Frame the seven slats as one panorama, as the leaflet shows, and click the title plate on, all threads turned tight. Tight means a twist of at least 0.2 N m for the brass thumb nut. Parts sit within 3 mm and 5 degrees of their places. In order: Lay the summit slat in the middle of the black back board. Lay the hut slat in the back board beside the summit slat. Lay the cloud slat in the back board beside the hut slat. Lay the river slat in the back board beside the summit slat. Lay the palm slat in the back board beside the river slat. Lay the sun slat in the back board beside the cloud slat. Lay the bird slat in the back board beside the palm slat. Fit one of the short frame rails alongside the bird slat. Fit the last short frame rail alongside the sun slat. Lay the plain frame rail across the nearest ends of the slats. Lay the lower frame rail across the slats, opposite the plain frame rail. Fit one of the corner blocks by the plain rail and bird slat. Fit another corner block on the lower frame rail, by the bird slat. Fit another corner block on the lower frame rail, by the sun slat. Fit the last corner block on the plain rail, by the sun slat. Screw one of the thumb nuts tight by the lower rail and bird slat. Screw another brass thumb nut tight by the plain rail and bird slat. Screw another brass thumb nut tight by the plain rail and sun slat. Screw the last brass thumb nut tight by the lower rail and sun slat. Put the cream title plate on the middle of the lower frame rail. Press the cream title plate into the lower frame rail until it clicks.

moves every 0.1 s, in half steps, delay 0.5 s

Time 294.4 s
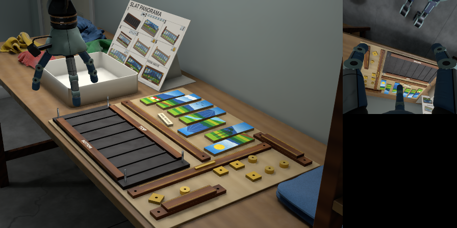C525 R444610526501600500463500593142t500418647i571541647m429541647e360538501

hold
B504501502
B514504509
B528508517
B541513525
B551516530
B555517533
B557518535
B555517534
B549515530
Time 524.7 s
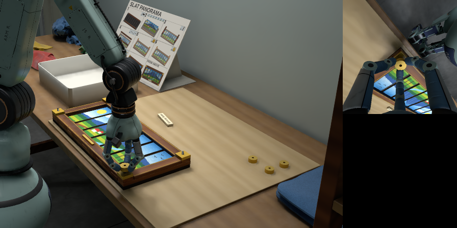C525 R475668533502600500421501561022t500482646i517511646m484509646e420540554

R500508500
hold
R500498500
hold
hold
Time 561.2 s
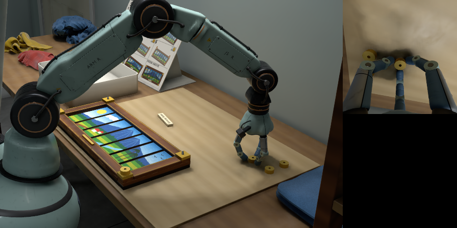C525 R566681567501600500463500593029t500478647i519511646m480512646e491574556

Rt500508497
hold
Rm507496497
hold
hold
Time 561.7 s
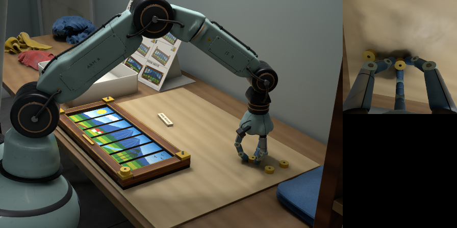C525 R566681568501600500463500593023t500481647i518510647m483510647e491574556

R500498500
R500494500
R500486500
R500478500
R500460500
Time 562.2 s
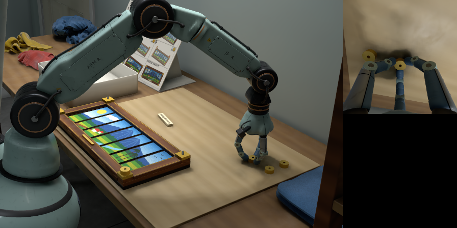C525 R566681567501600500463500593022t500482647i517510646m484510646e491574556

R500442500
R496424500500498500500
R487414498500494500500
R463432494499484502500
R436462490499470502500
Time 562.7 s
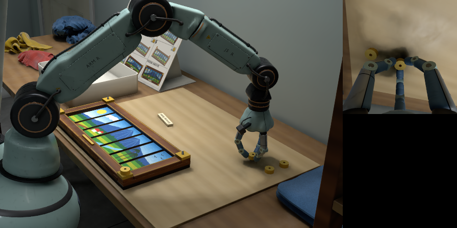C525 R566677567501600500463500593022t500482647i517510646m484510646e490573556

R409484486500448500500
R389494483500432500500
R380500483499424502500
R382500482499422502500
R387500482499426502500
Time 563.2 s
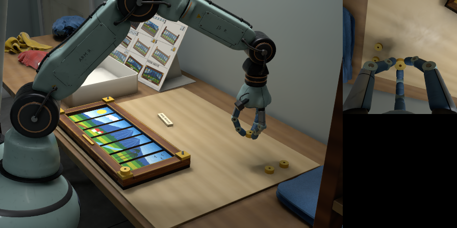C525 R560659567501600500455500589022t500482647i517510646m484510646e482564555

R395500483499438502500
R419502488499458502500
R444502491499472502500
R471500495
hold
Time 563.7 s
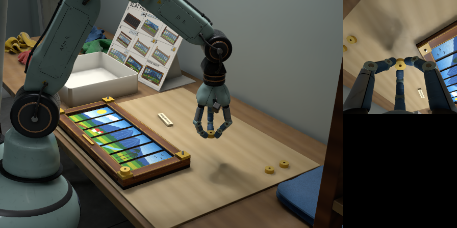C525 R530658562501600500410501544022t500482647i517510646m484510646e460548553

hold
hold
hold
R502518496502500501500
R500534496
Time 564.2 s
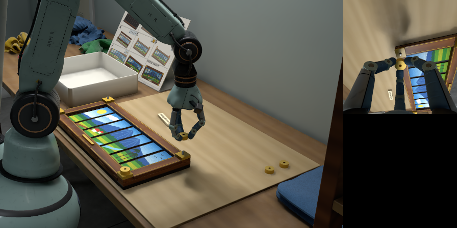C525 R514658559501600499401501516022t500482647i517510646m484510646e445542550

R500538496
R500534500
R500524500
R500514500
hold
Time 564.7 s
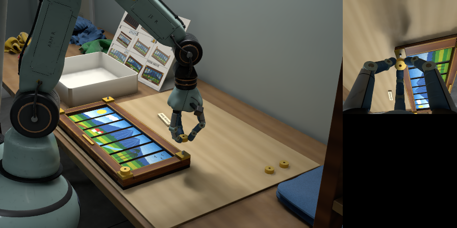C525 R514661559500600500401500516022t500482647i517510646m484510646e446542551

hold
R500500500
hold
Rt500507497i491496496
hold
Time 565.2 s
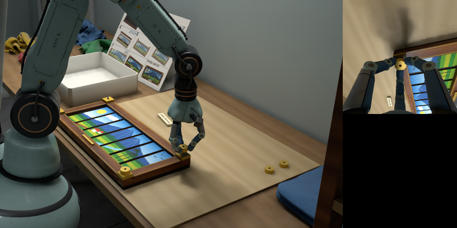C525 R514667559500600500401500516022t500482647i517510646m484510646e452544551

hold
R500502500
R498504499
R498506499
R500508500
R499508502
R499508502
R500506500
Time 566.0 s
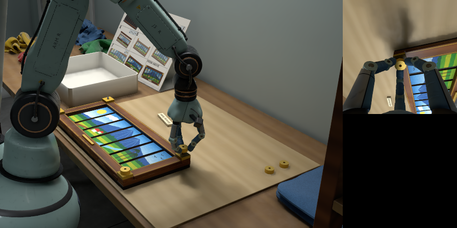C525 R514668559500600500401500516022t500482647i516511646m483510646e452544551

R500500500
hold
Ri492494496
hold
hold
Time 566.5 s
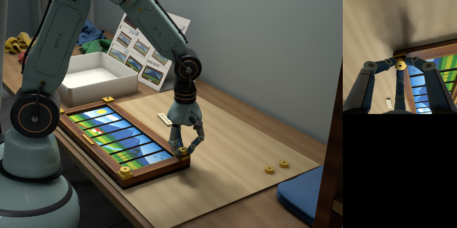C525 R514670559500600500401500516022t500482647i516511646m483510646e453545552

hold
R500500500500548500500
R500500500500598500500t500510496i488492494m511494495
R498500499500616500500t500511495i486492493m512493494
R498500499500618500500
R497500501500618500500
R497500501500618500500m512492494
R499500502500616500500
R499500502499618502500
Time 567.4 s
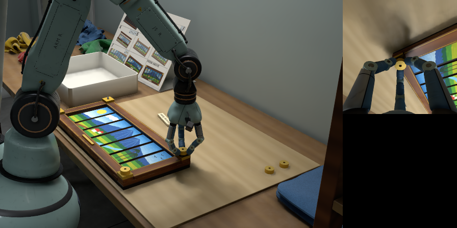C525 R514670559501600500413500549021t500483647i517510646m484510646e453545552

R499500502499620502500
R499500502500620500500
R499498502500618500500
R499498502500618500500
R499500502500620500500
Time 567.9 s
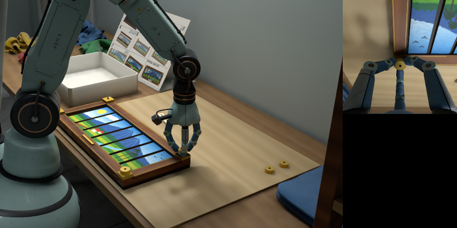C525 R514670559501600500504500600021t500482647i516509646m484510646e452545552

R501500503500618500500
R501498503500616500500
R501498503500618500500
R501500503500620500500
R501498503500616500500
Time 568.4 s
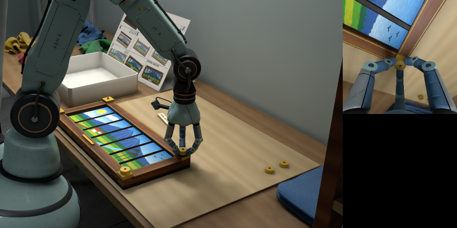C525 R514670559500600500592500540021t500483647i516510646m484510646e453545552

R502498501498618499500
R502500501498618499500
R502498501500618500500
R502498501500620500500
R502500501500618500500
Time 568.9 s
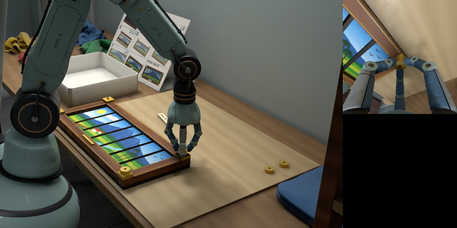C525 R514670559500600500577500436021t500483647i516510646m483510646e453545552

R500498500498618499500
R501498498498620499500
R500500500500612500500t500508496i489494495m510494495
R500498500500576500500t500503499i496498499m503498499
R500498500500526500500t500499500i501501500m499501500
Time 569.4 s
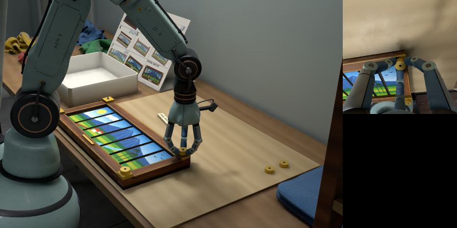C525 R514670559500600500478500402021t500483646i516510646m484510646e453545552

R500500500500462500500t500497500i502502500m497502500
R498500499500408500500t500495500i504502500m495502500
R498500499500384500500t500493500i505502500m494503500
R500500500500382500500i504501500m496501500
R500500500500380500500i502501500m498500500
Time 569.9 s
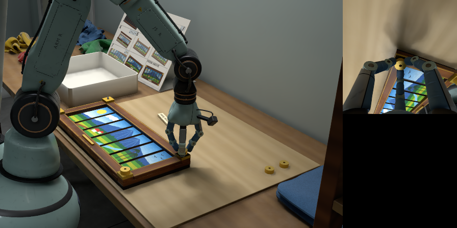C525 R514670559500600500407500463022t500482647i517510647m484510646e453545552

R500500500502380501500t500499500
R500500500502382501500
R500500500501382498500
R500500500501380498500
R500500500500380500500
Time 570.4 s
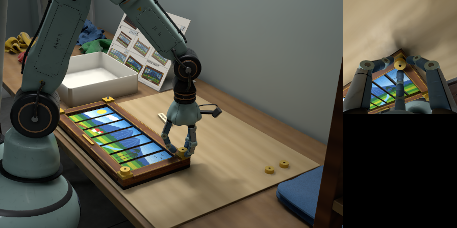C525 R514670559500600500458500409035t500475647i522513647m478513647e453545552

R500500500499382502500
R500500500500380500500
R500500500500380500500
R500500500500380500500
R500500500500380500500
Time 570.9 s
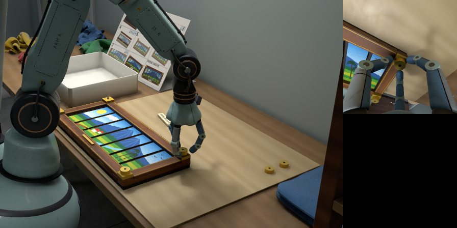C525 R514669559501600500563499423036t500474647i522513647m477513647e452545552

R500500500500380500500
R500500500500382500500
R500500500500382500500
R500500500500380500500
R500500500500380500500
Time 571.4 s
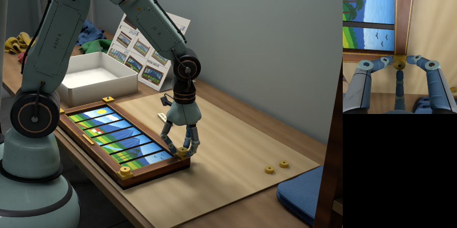C525 R514669559501600500597499523036t500474647i522513647m477513647e453545552

R500500500500380500500
R500500500500380500500
R500500500500380500500
R500500500500382500500t500506500i495497500m504498500
R500500500500382500500
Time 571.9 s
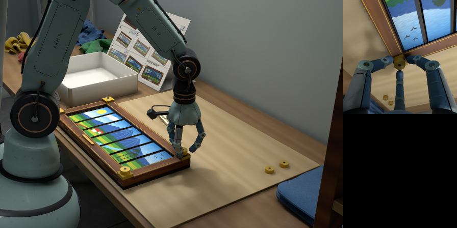C525 R514670559501600500522500598036t500474647i522513647m477513647e453545552

R500500500500388500500t500506500i495497500m504498500
R500500500500430500500t500506500i495497500m505497500
R500500500500474500500t500506500i495497500
Rt500501499i499499499m505497500
Rt500504498i496497498m503499499
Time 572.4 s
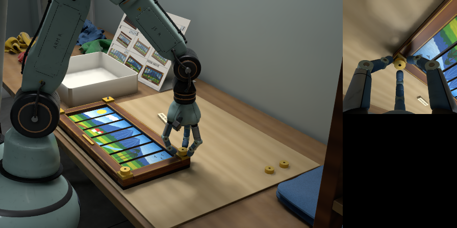C525 R514670559501600500422500562034t500475647i522513647m478513647e453545552

R499500502500508500500t500508496i491494495m508496496
R500500500500550500500t500511496i488492494m510494494
R500500500500594500500i488493494
R500498500500614500500t500510496i487493494
R498498499500618500500t500511495i486493493m510493494
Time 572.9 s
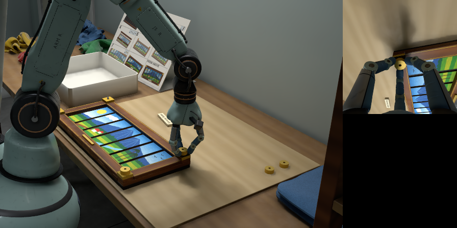C525 R514669559500600500401500513023t500481648i517510648m483510647e453545552

R497500501500618500500t500512494i484492492m511492493
R499498502500618500500t500513494m512491493
R499498502500618500500
R499498502500620500500m513492493
R499498502499620502500
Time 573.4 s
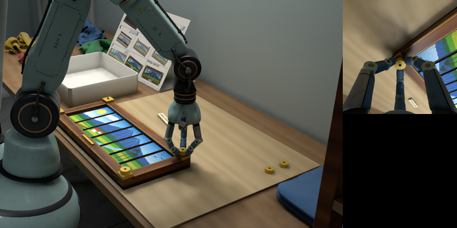C525 R514670559501600500424500565021t500482647i517509647m485510646e453545552

R499498502499618502500
R499498502500618500500
R499498502500618500500
R499498502500620500500
R499498502500620500500
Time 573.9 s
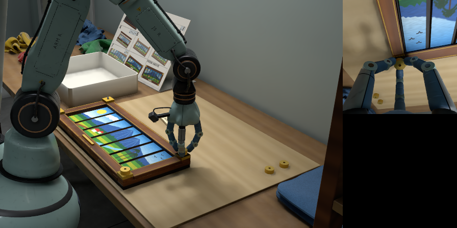C525 R514670559501600500525500597021t500482647i516509647m484509646e452545552

R499498502500620500500i487490493
R499498502500620500500
R499498502500618500500
R499498502498620499500
R502498501498618499500
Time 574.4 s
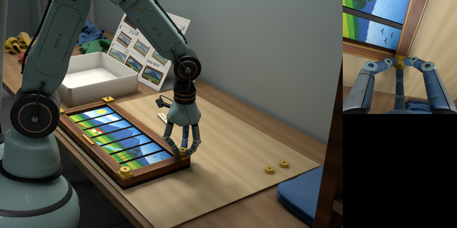C525 R514670559500600500598500521021t500482647i515510647m483509646e453545552

R502498501500618500500
R500498500500618500500i485490492
R500498500500618500500
R500498500500620500500
R500498500500620500500
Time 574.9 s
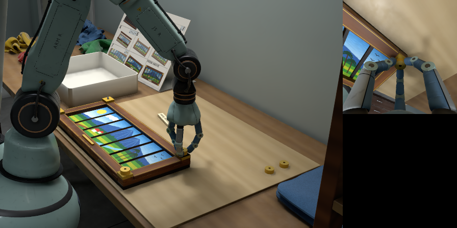C525 R514670559501600500562500421021t500483647i516510647m484510646e453545552

R500498500500620500500
R500498500500610500500t500509496i488493494m510493495
R499498502500574500500t500503499i496498499m503497499
R499498502500526500500t500499500i501501500m499501500
R500498500500462500500t500497500i503501500m497502500
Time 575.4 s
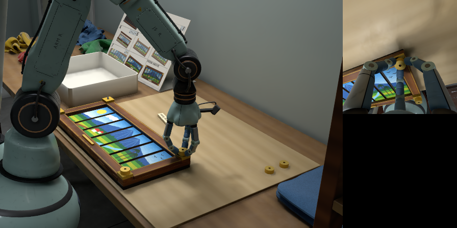C525 R514670559500600500458500409021t500483647i516510647m484510646e453545552

R500498500500408500500t500495499i504502499m495503499
R500500500500384500500t500493499i506503499m493504500
R498500499500382500500i504502499m496502500
R498500499500382500500t500497500i502501500m498500501
R500500500500382500500m500499500
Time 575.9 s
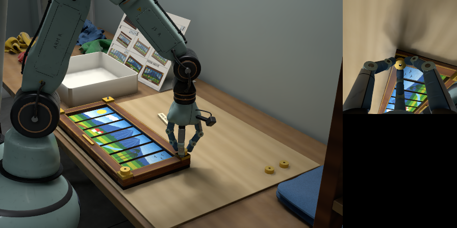C525 R514670559501600501406501465023t500481647i517510648m484510647e453545552

R500500500500380500500t500501500
R500500500500380500500i499500500
R500500500500380500500
R500500500502382501500
R500500500502380501500
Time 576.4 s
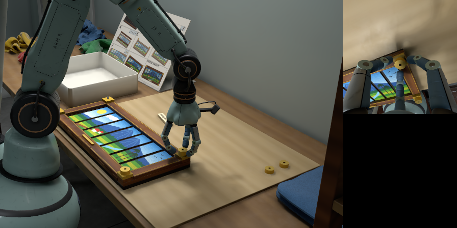C525 R514669559501600500479500402036t500474646i523513647m478514646e452545552

R500500500500380500500
R500500500500380500500
R500500500500378500500
R500502500500380500500
R500500500500380500500
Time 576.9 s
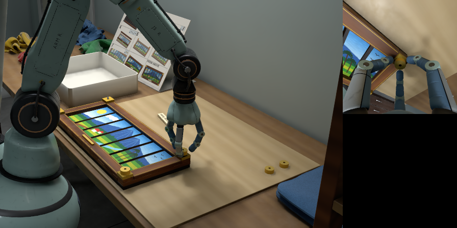C525 R514669559501600500578500438035t500475646i522513647m478513646e452545552

R500500500500380500500
R500500500500380500500
R500500500500380500500
R500500500500380500500
R500500500500382500500
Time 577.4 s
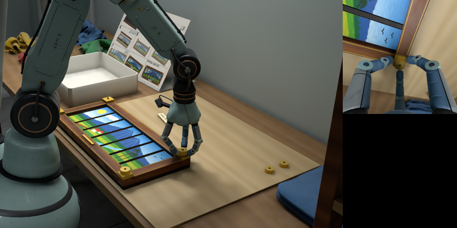C525 R514669559501600500590499544035t500475646i522513647m478513646e452545552

R500500500500382500500
R500500500500380500500
R500500500500380500500t500504500i495497499m504498500
R500500500500380500500
R500500500500388500500t500504500i495497500m504498500
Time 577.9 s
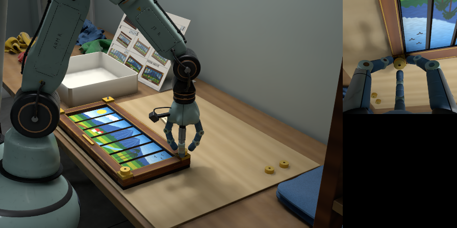C525 R514669559501600500499500600035t500475646i522513647m478513646e452545552

R500500500500432500500t500504500i496498500m504498500
R500500500500474500500t500504500i496498500m504498500
Rt500499500i500499500m504498500
Rt500499500i501500500m504497500
R500500500500510500500t500504498i495497498m503498498
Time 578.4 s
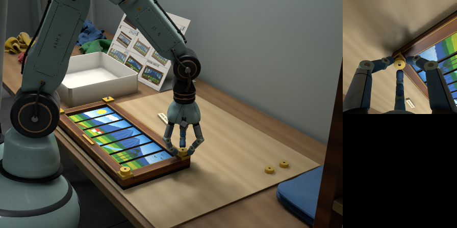C525 R514669559501600500410501543029t500477646i519511646m480512646e453545552

R502500501500550500500t500509497i490494495m508495495
R502500501500594500500t500510497i488493495m509495495
R500500500500614500500t500509497m509494495
R500500500500620500500t500509496i487493493m510493494
R500500500500620500500t500510496i486492493m512492494
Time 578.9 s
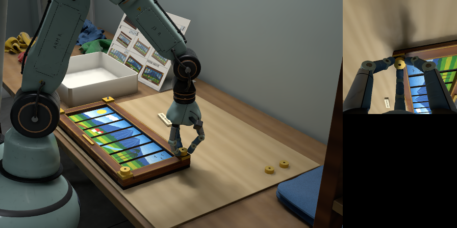C525 R514669559501600500401501513024t500479647i518511647m484510647e452545552

R500500500500618500500t500511495i485492492m512492493
R500500500500618500500
R500500500500618500500
R500500500500618500500
R498500499500620500500
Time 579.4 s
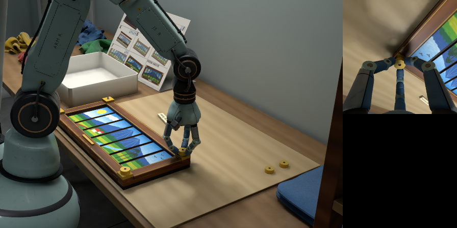C525 R514670559501600500441500581021t500481647i516509647m485509646e453545552

R497500501500618500500
R499500502500620500500
R499500502500620500500
R500500500500620500500
R500500500500618500500
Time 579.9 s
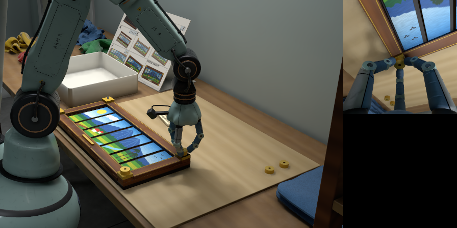C525 R514670559501600500546499589021t500481646i516510646m485509646e453545552

R499500502500618500500
R499500502500618500500
R499500502500618500500
R499500502500620500500
R499500502500620500500
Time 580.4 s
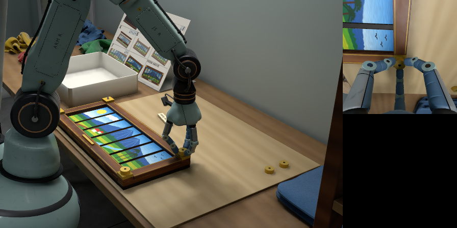C525 R514670559501600500600499499021t500481646i515510646m484509646e453545552

R499500502500618500500
R499500502500618500500
R499500502500620500500
R499500502498618499500
R499500502498620499500
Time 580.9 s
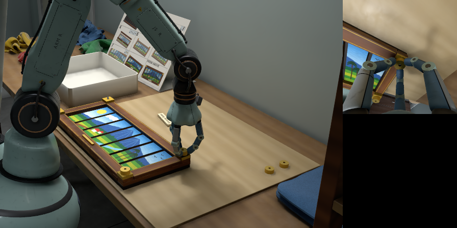C525 R514670559500600500543500410021t500482646i515511646m484510646e453545552

R499500502500612500500t500508497i489494495m510494496
R500500500500574500500t500503499i496498499m503498499
R500500500500526500500t500499500i501501500m499501500
R499500502500462500500t500497500i503502500m497502500
R500500500500410500500t500495500i504503500m495502500
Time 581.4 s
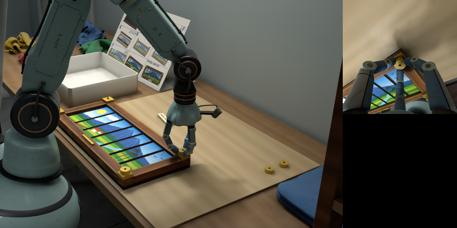C525 R514670559500600500438500421021t500482646i516510646m485510646e453545552

R500500500500386500500m496502500
R500500500500380500500i503501500
R500500500500380500500m498501500
R500500500502380501500t500499500
R500500500502380501500
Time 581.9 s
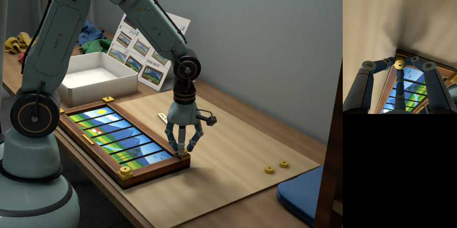C525 R514670559500600500411500454025t500480647i517512647m483511646e453545552

R502500501500380500500m499500500
R500500500500382500500
R500500500502382501500
R501500498502380501500i501499500
R500500500500380500500
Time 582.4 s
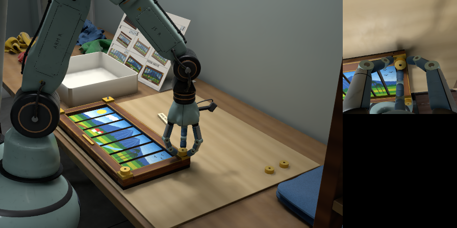C525 R514670559500600500500500400033t500476647i521513647m479513646e453545552

R500500500500382500500
R500500500500380500500
R500500500500380500500
R500500500500380500500
R500500500502380501500
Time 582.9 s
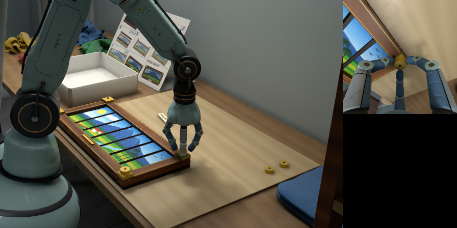C525 R514670559500600500591500458034t500475647i521513647m478513646e453545552

R500500500502380501500
R500500500500380500500
R500500500500380500500
R500500500500380500500
R500500500500380500500
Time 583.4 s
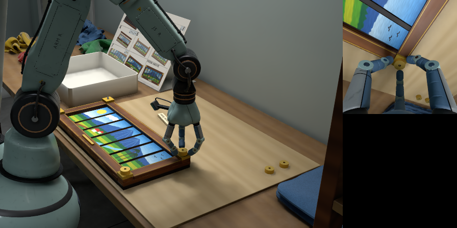C525 R514670559501600500578500562034t500475647i522512647m478513646e453545552

R500500500501380498500
R500500500501380498500t500505500i495497500m504498500
R500500500500382500500
R500500500500388500500t500505500i495497500m504498500
R500500500500430500500t500505500i494497499m504498500
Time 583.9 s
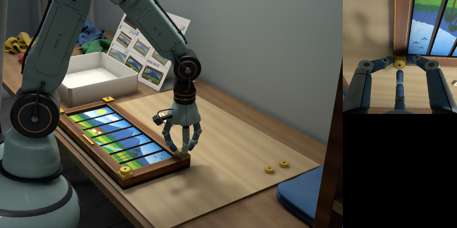C525 R514670559500600500477500597034t500475647i522512647m478513646e453545552

R500500500500476500500t500500499i499500499m504498500
R500500500500496500500m504497500
Rt500502499i497498499m501499500
R500500500500508500500t500507498i492495497m505497497
R500500500500550500500t500511496i487493494m510494494
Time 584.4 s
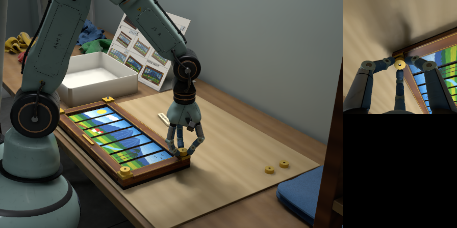C525 R514670559501600500403501524026t500479647i518510647m481511646e453545552

R500500500500594500500t500513495i484491492m514492492
R500498500500614500500t500513495i483491491m514491492
R500498500500618500500t500515494i481490490m516490491
R499500502500618500500t500516492i480489488m518489489
R499500502500620500500t500517492i479488488m519488489
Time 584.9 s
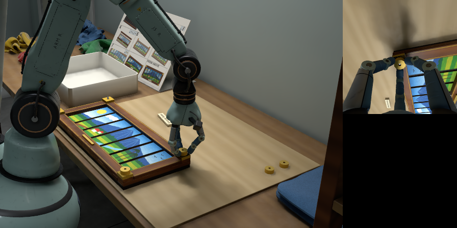C525 R514670559501600500401501515023t500480646i517510647m484510647e453545552

R500498500499620502500i479489488
R500498500499618502500
R499500502500618500500
R499498502501618498500
R500498500500618500500
